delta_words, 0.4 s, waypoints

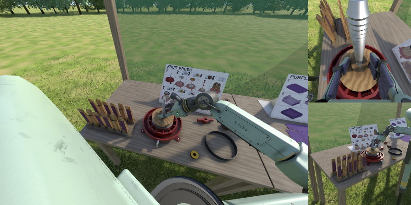R 54 445 380, -61 71 35, 49 0 87, 54. Base. Camera 1351, 0 69 72, 100 0 0

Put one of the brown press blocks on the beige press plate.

R right 154 up 15 near 8 cw 6 open 28 B500500500
